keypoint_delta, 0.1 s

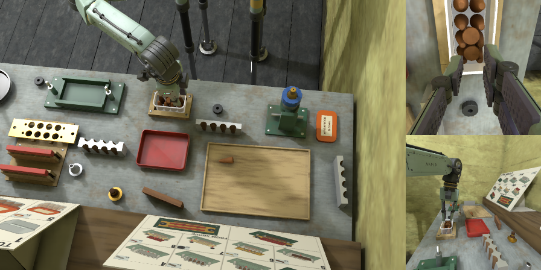R -158 1060 581, 3 99 10, 15 -10 98, 23. Camera 1130, -7 92 40, 100 8 0

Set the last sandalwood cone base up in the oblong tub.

R515479486500500496499501497
